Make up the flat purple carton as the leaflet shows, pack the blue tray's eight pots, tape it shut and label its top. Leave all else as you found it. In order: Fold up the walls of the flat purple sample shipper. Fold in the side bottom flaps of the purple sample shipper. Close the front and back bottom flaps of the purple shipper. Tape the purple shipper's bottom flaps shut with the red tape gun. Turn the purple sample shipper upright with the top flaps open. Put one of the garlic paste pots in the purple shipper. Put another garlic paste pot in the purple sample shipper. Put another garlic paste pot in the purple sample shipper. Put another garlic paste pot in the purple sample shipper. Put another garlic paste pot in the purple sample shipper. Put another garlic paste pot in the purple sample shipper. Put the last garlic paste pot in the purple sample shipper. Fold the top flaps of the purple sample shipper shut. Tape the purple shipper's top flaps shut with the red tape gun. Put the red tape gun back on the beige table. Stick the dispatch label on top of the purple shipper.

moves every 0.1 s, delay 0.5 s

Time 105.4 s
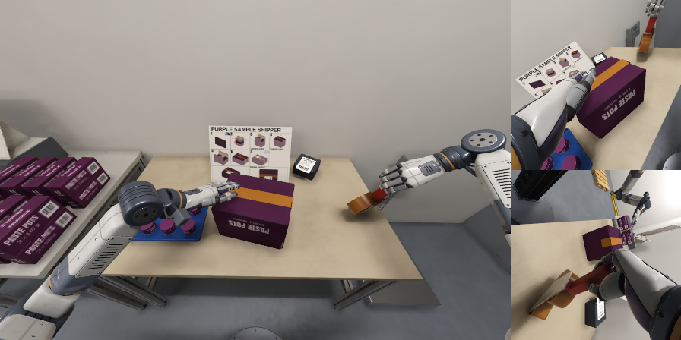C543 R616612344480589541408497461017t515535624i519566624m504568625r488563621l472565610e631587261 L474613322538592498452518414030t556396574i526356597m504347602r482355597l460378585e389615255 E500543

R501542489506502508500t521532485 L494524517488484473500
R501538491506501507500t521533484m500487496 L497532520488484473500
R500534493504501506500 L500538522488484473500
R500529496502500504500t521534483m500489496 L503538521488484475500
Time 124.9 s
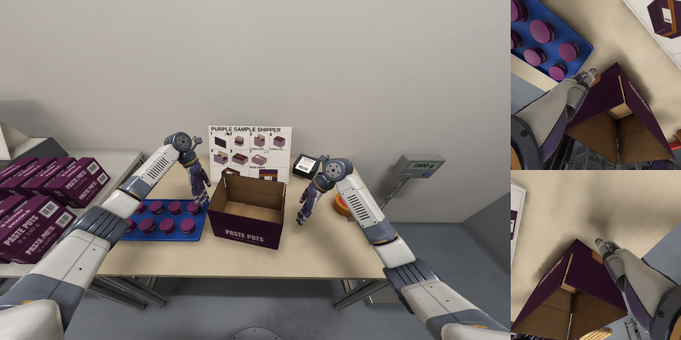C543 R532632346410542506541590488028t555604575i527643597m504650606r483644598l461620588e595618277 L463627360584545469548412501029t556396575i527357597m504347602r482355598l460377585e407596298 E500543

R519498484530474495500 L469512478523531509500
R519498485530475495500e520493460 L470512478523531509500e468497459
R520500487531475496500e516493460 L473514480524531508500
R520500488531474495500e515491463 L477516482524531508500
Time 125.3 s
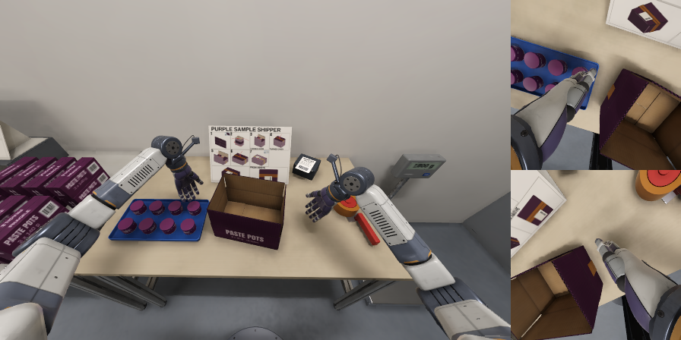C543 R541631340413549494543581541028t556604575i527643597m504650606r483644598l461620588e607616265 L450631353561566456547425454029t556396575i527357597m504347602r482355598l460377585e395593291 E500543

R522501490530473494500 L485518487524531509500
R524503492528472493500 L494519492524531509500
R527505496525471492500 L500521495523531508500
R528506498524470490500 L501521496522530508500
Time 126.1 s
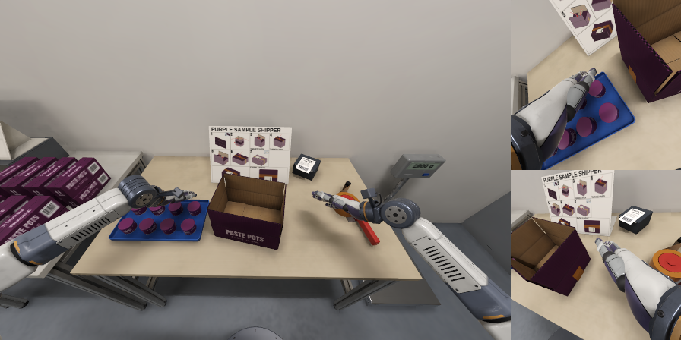C543 R558632330432572485491512599028t556604575i527643597m504650606r483644598l461620588e624608238 L431644341508598484488485402029t556396575i527357597m504347602r482355598l460377585e372589261 E500543

R530509503524469489500
R530509502524469489500
R528509501523471490500
R525509501520474491500
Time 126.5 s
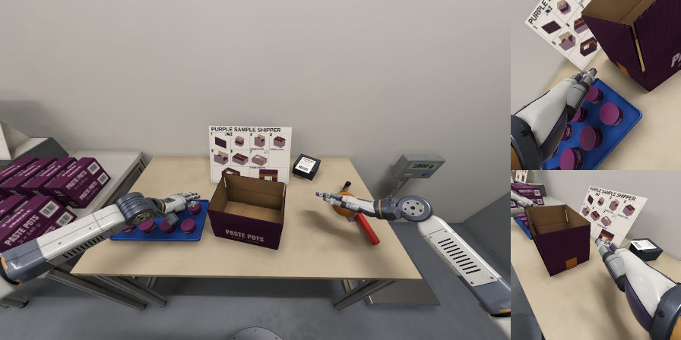C543 R571635330450586486451485586028t556604575i527643597m504650606r483644598l461620588e626606237 L431649340500600500466500406029t556396575i527357597m504347602r482355598l460377585e369587255 E500543

R516506501512483494500
R507502501505493497500
R501500500501499499500
hold
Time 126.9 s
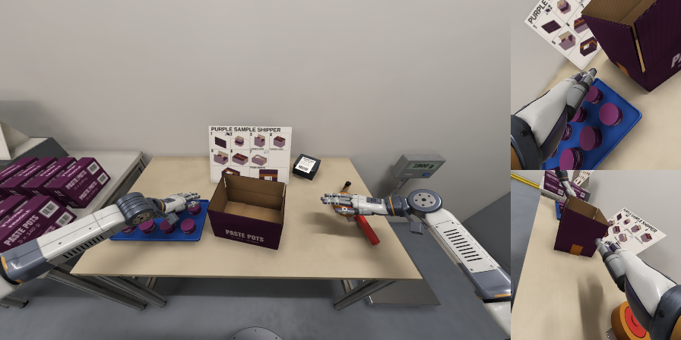C543 R584639331467595499417472549028t556604575i527643597m504650606r483644598l461620588e625606242 L431649340500600500466500406029t556396575i527357597m504347602r482355598l460377585e369587255 E500543

hold
Lt502501500i499501501m500500501r500498497
Lt517516510i496508509m499514512r500505505l500501501
Lt522544528i492520518m499568523r502542523l501515512
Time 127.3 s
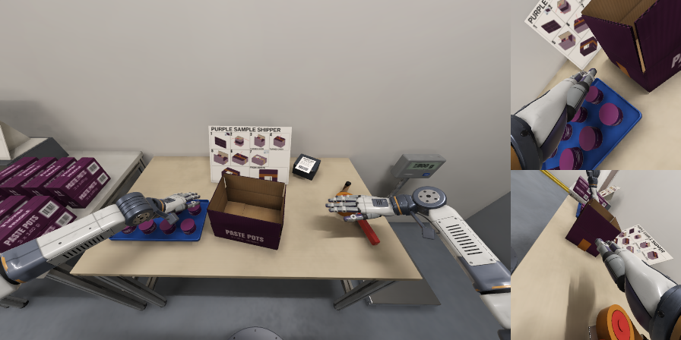C543 R589641332473596508408472528028t556604575i527643597m504650606r483644598l461620588e625606244 L431649340500600500466500406029t556396575i527357597m504347602r482355598l460377585e369587255 E500543

Lt503573543i491528521m501601493r505587508l510558517
Lt461588541i493527517m503585456r507593464l517579488
Lt442574521i497519509m504539452r506556445l515561461
Lt458542505i499510504l512522462
Lt481520497m500501494l504502482
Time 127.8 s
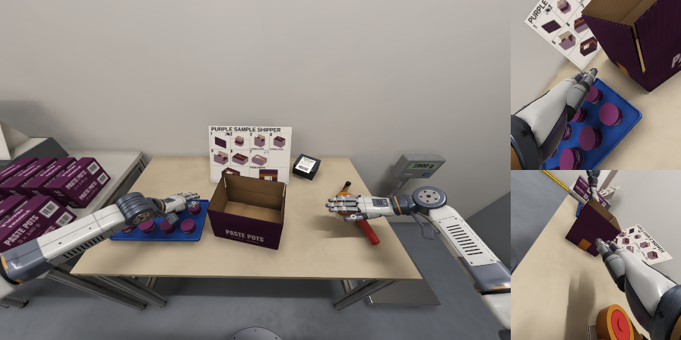C543 R589641332473596508408472528028t556604575i527643597m504650606r483644598l461620588e625606244 L431649340500600500466500406030t561399576i525359600m504350606r482357600l460377585e369587255 E500543

Lt492507498r500500497l501500495
Lt493503499l501500497
hold
hold
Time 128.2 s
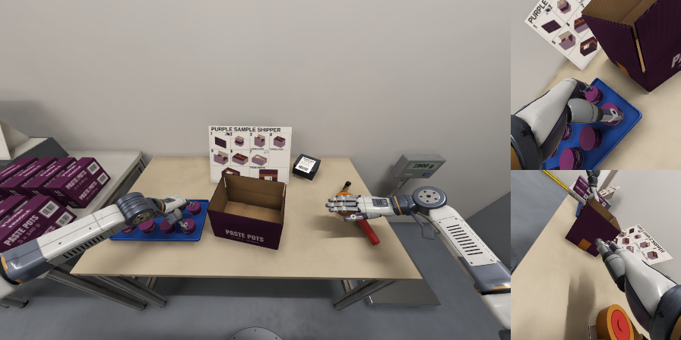C543 R589641332473596508408472528028t556604575i527643597m504650606r483644598l461620588e625606244 L431649340500600500466500406054t539493626i516392623m506456581r490459579l475459579e369587255 E500543

L500505500t499497501i499503501
L500511500t500489501i499512500
L500515500t500488501
L500514500t500490500i500505499
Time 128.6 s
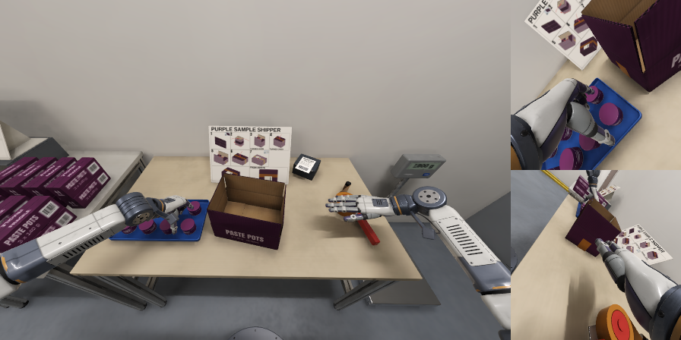C543 R589641332473596508408472528028t556604575i527643597m504650606r483644598l461620588e625606244 L431649340500600500466500406069t517512623i516398625m506457575r490460567l479461560e369587255 E500543

L501513500t500494500i500502500m500500499r500500499
L501513500i500501500
L500513499t500495500i500506500
L500512499t500499500i500499500
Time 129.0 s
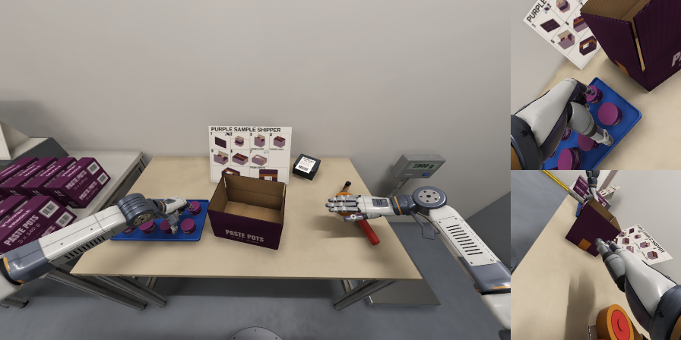C543 R589641332473596508408472528028t556604575i527643597m504650606r483644598l461620588e625606244 L431651340500600500466500406063t515508624i515404626m506457575r490460566l479461559e370588255 E500543

L500511500i500498500
L500509500t500496500i500505500
L500505500i500504500
L500502500i500505500
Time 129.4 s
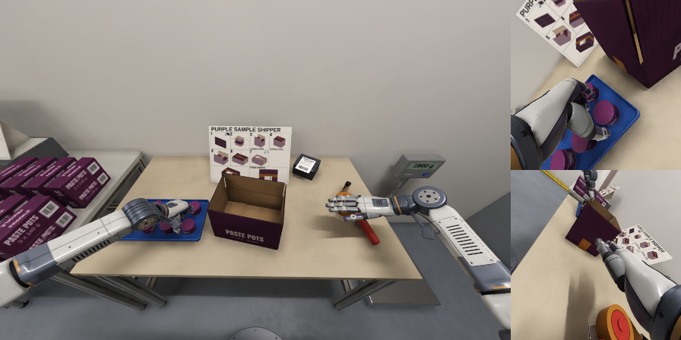C543 R589641332473596508408472528028t556604575i527643597m504650606r483644598l461620588e625606244 L431657340500600500466500406048t515497624i515411625m506457574r490460566l479461559e371591255 E500543

Lt500496500i500505500
Lt500496500
Lt500496500i500505500
Lt500497500i500501500
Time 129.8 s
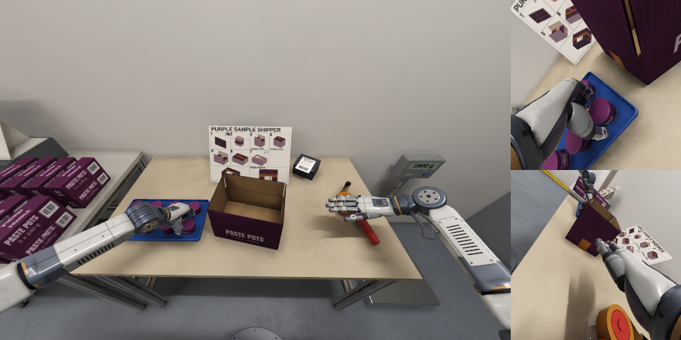C543 R589641332473596508408472528028t556604575i527643597m504650606r483644598l461620588e625606244 L431661340500600500466500406045t515495624i515412625m506457574r490460566l479461559e372593255 E500543

Lt500497500
Li500504500
Lt500491499i501512499m500500498r500499498l500500498
Lt501485498i502518497m500500497r500500497
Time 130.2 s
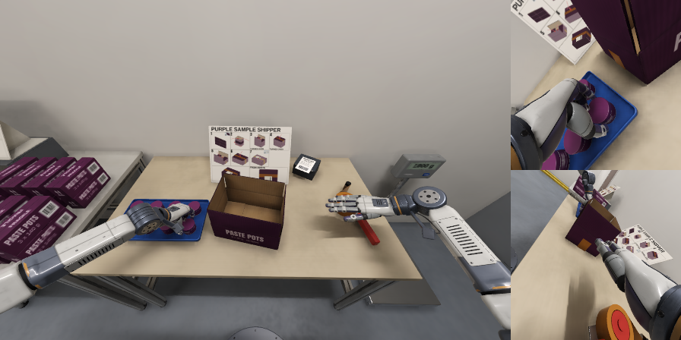C543 R589641332473596508408472528028t556604575i527643597m504650606r483644598l461620588e625606244 L431662340500600500466500406036t515489624i515419625m506457574r490460566l479461559e372593255 E500543

Lt501483498i502518497m500500497r500500497l501500497
L500498500t501481498i502519497m500500497r500500497
L500487500t501481497i502518497m500500497r500500497l501499498
L501473502m500500497r500500497l500500498
L504460504m500500497r500500497l500500498
L507453508
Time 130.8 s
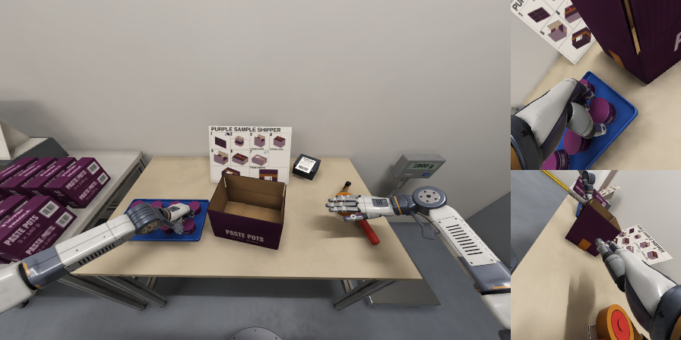C543 R589641332473596508408472528028t556604575i527643597m504650606r483644598l461620588e625606244 L431662340500600500466500406032t515487624i515422625m506457571r490460563l479461557e372593255 E500543

L512447514500502500500m500500497r500499498l500499498
L518442521500503500500e506492526
L524438526500503500500e512494536
L530436528500504500500m500499498r499499499l500499499
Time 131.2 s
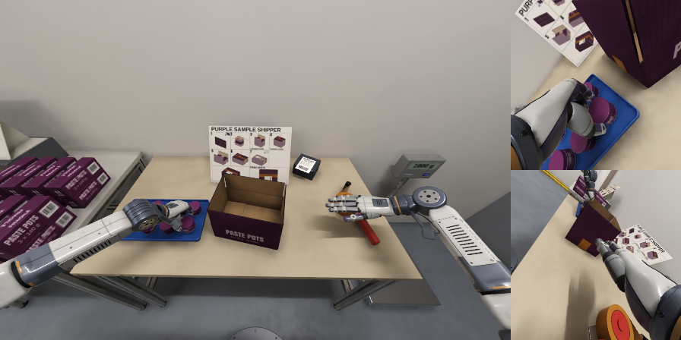C543 R589641332473596508408472528028t556604575i527643597m504650606r483644598l461620588e625606244 L431655341500600500466500406032t515486624i515422625m506456568r490460560l479460555e371591255 E500543

L540441523500504500500
R500500500 L551448517500504500500
L560465508r500499499l500499499
L567479501500501500500
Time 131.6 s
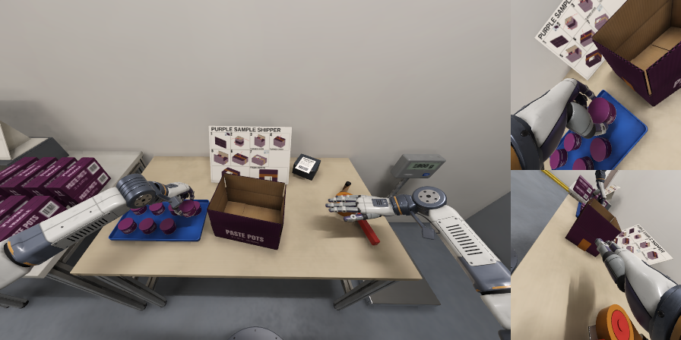C543 R589641332473596508408472528028t556604575i527643597m504650606r483644598l461620588e625606244 L437633347500600500464500407032t515486624i515422625m506456565r491459558l479459552e371587261 E500543

L571492493500501500500
L572498489
L571501488500501500500e550506532
L571502488e553503530
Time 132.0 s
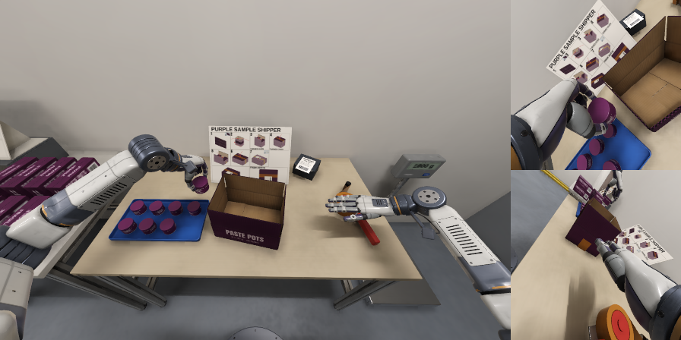C543 R589641332473596508408472528028t556604575i527643597m504650606r483644598l461620588e625606244 L454610355500600500459500409032t515486624i515422625m506455563r490458557l478459552e381586280 E500543

L566502488500501500500
L560502489500501500500
L548501491
L536500494t502482497r500499500
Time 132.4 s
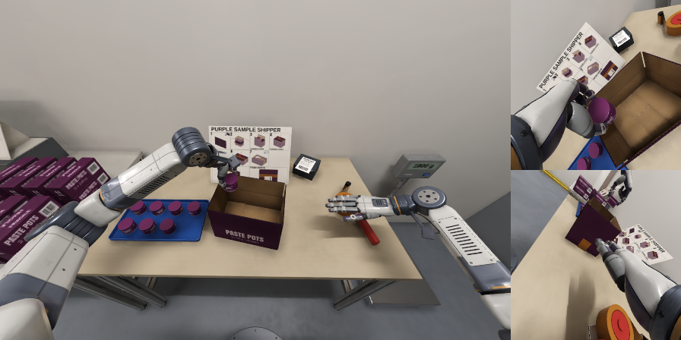C543 R589641332473596508408472528028t556604575i527643597m504650606r483644598l461620588e625606244 L482607353500600500458500409032t515486624i515422625m506455563r490458556l478458551e399590296 E500543

L519499497
hold
L500500500
hold
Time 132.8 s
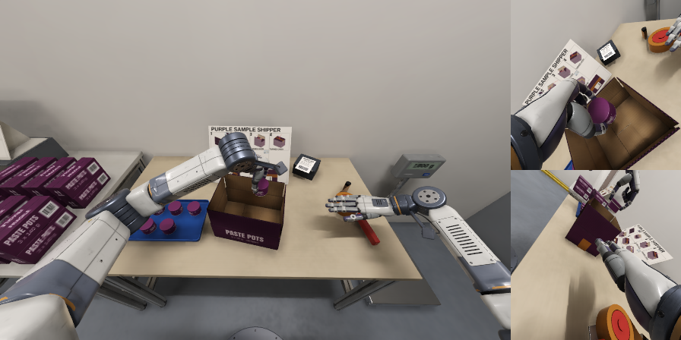C543 R589641332473596508408472528028t556604575i527643597m504650606r483644598l461620588e625606244 L508608348500600500457500410032t515486624i515422625m506455563r490458556l478458551e420591307 E500543

L500500500500501500500
hold
hold
L499515500
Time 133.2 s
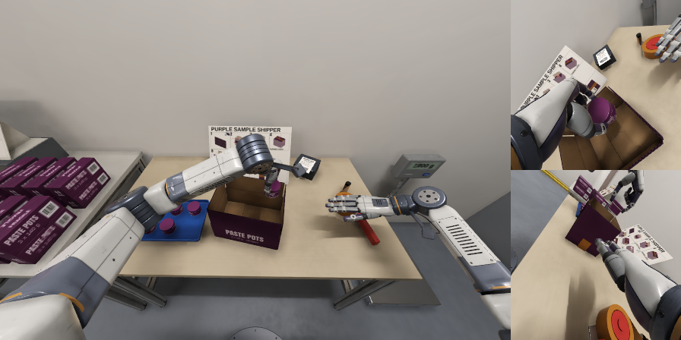C543 R589641332473596508408472528028t556604575i527643597m504650606r483644598l461620588e625606244 L515608347500600500457500410033t516486624i515422625m506455563r490457556l478458551e429591309 E500543

L500532500
L500546500
L501549501e495520487
L504551503e498519488
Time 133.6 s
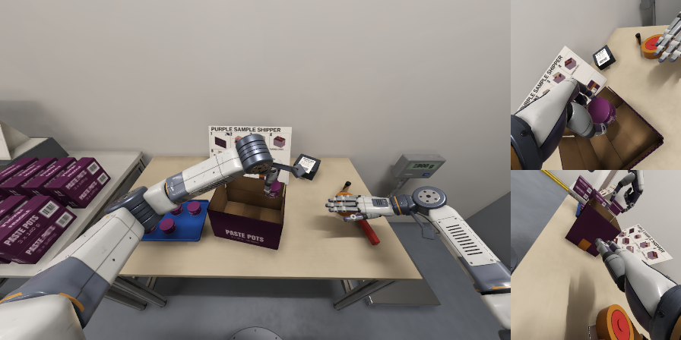C543 R589641332473596508408472528028t556604575i527643597m504650606r483644598l461620588e625606244 L515608347500600500456500410033t516486624i515422625m506455563r490457556l478458551e428591309 E500543

L506548506e503517490
L508545508e507516491
L509542509e509514492
L508537506e509512493
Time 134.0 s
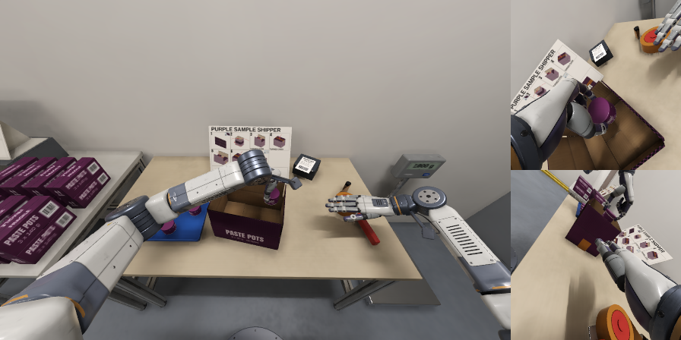C543 R589641332473596508408472528028t556604575i527643597m504650606r483644598l461620588e625606244 L516621347500600500456500410033t516486624i515422625m506455563r490457556l478458551e427596306 E500543

L505532504
L502529502
L500527501
L500523500
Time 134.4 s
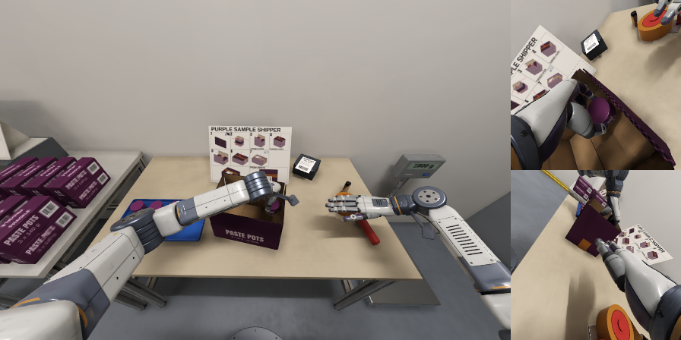C543 R589641332473596508408472528028t556604575i527643597m504650606r483644598l461620588e625606244 L518641350500600500456500410033t516486624i515422625m506455563r490457556l478458551e428603302 E500543

L500520500t501486498i501514498
L500512499t500495500i500505500
Lt500501500i500499500
Lt500503500i500497500
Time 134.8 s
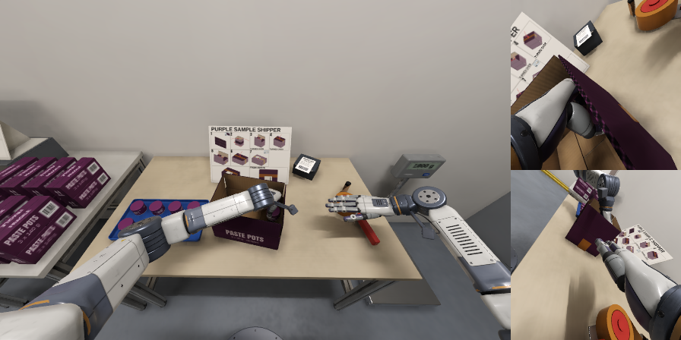C543 R589641332473596508408472528028t556604575i527643597m504650606r483644598l461620588e625606244 L520654351500600500456500410033t516486624i515422625m506455563r490457556l478458551e431608299 E500543

Lt500505500i500495500
Lt500506500i500493500m500501505r500502503l501502502
Lt500503500i500495500m500502507r500503504l501503504
Lm500501508r500502506l500501504
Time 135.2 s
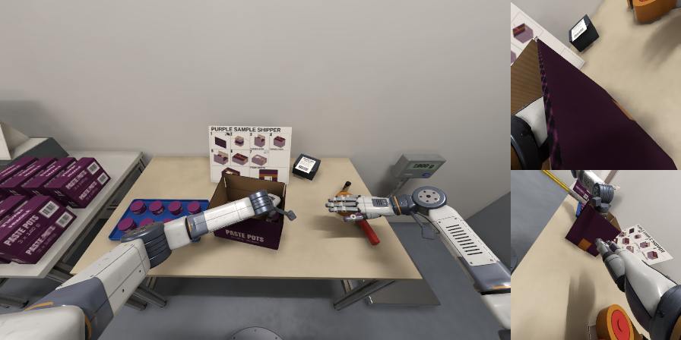C543 R589641332473596508408472528028t556604575i527643597m504650606r483644598l461620588e625606244 L520660352500600500456500410034t516487624i515421626m506455563r490457556l478458551e432611296 E500543

L500497500t500501500i500499500m500500506l500501503
L500484501m500499504
L500469500t499502500i500498500r500500502l500500502e496488509
L498455498r500500502l500500502e493484512
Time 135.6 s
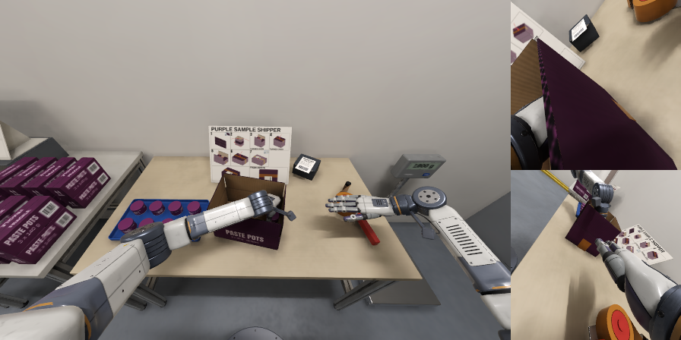C543 R589641332473596508408472528028t556604575i527643597m504650606r483644598l461620588e625606244 L520660351500600500456500410042t515493624i515415626m506456566r490458558l479459552e432611296 E500543

L495449494t500501500m500500501r500500502e491482512
L491442491r500500502l500500502e489481512
L488438489t500504500i500496500e489478512
L489432492l501500501e493474515
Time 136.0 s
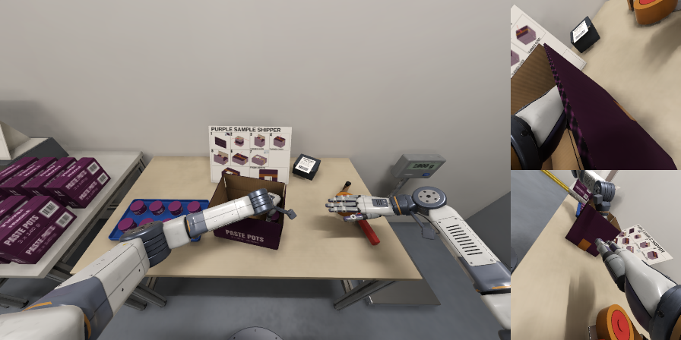C543 R589641332473596508408472528028t556604575i527643597m504650606r483644598l461620588e625606244 L520657352500600500456500410044t515494624i515413626m506457573r490460563l478461556e432610297 E500543

L487433498e495471516
L470450506499499500500e481476508
L449470512
L433487516499498500500
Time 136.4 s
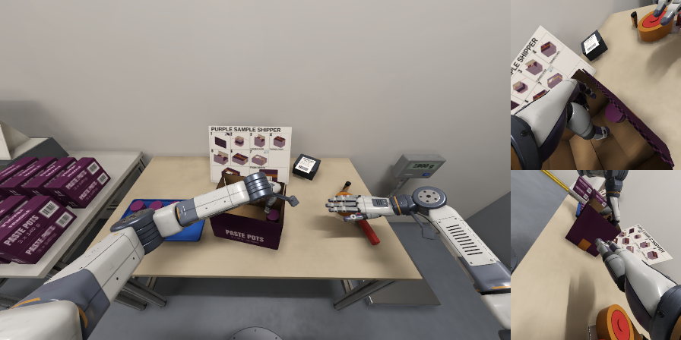C543 R589641332473596508408472528028t556604575i527643597m504650606r483644598l461620588e625606244 L517635349500600501457501410046t515495624i515412626m506456574r490460565l478460559e428603301 E500543

L429496517500498500500
L429500517500498500500
L430502517
L431508516500498500500
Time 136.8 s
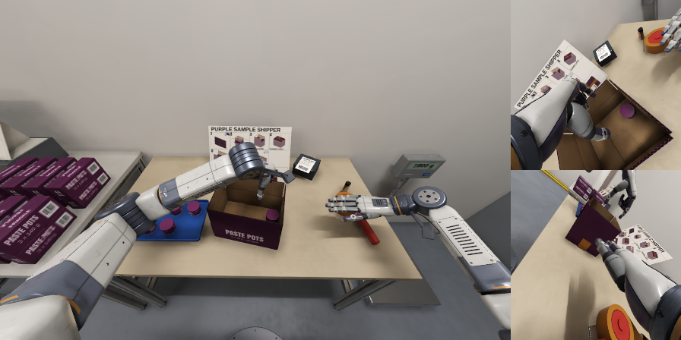C543 R589641332473596508408472528028t556604575i527643597m504650606r483644598l461620588e624606244 L508612349500600500457500410051t515498624i515408626m506456574r490460566l479460559e423593306 E500543

L432517515e459493467
L437529512500497500500
L443538510
L452547507500497500500
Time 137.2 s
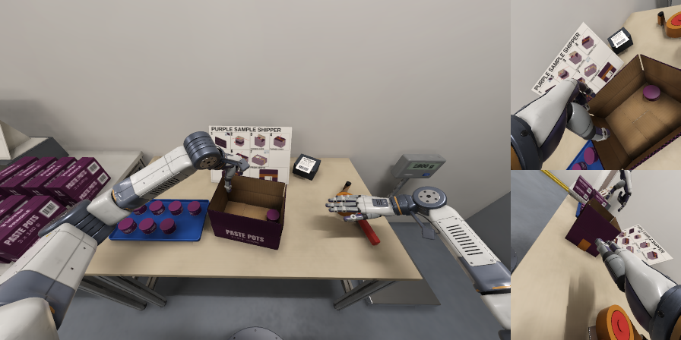C543 R589641332473596508408472528028t556604575i527643597m504650606r483644598l461620588e625606244 L480611355500600500459500409051t515499624i515408626m506456574r490460566l479460559e403591298 E500543

L459551505
L465552503500498500500
L469547502500498500500
L476539502501498501500
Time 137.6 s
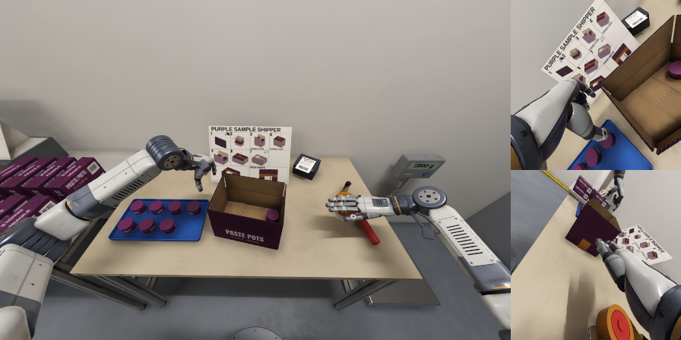C543 R589641332473596508408472528028t556604575i527643597m504650606r483644598l461620588e625606244 L454619361500600500462500407051t515499624i515408626m506456574r490460566l479460559e386588285 E500543

L481529501
L490516501
L496506500500499500500
L500501500
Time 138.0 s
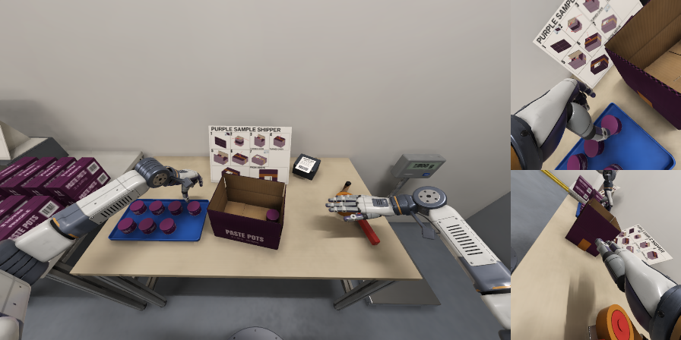C543 R589641332473596508408472528028t556604575i527643597m504650606r483644598l461620588e625606244 L438639363501600500465500406051t515499624i515408626m506456574r490460566l479460559e380592274 E500543

hold
hold
hold
L501509499i500499500
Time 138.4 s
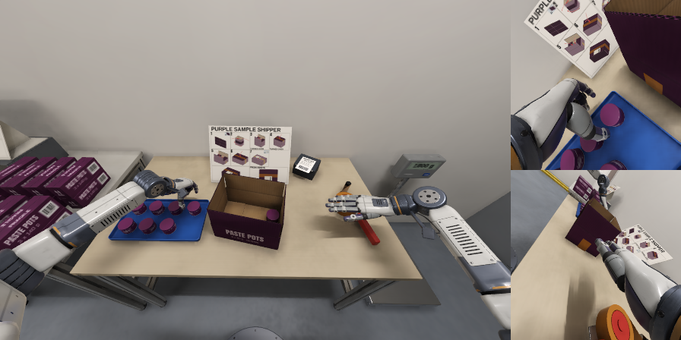C543 R589641332473596508408472528028t556604575i527643597m504650606r483644598l461620588e625606244 L431649364500600500466500406051t515499624i515408626m506456574r490460566l479461559e379594271 E500543

L501518498t500495500i500504500m500500499
L501523497t500498500i500503500m499500500
L501522499t500494500i500505500m500500499
L500520500t500499500i501500500m500500501
L500517500t500496500i500504500
